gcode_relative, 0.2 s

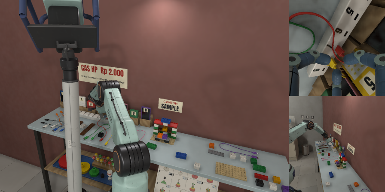R 669 326 78, 56 -11 -82, 80 -18 57, 27, tips 0 -21 133, 19 11 133, -19 11 133. Base. Camera -654 -125 829, 91 12 -39, 14 -99 4

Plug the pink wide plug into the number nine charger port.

G91 G1 X-26.5 Y-16.0 Z5.3 A0.5 B3.8 C0.0 S27.0
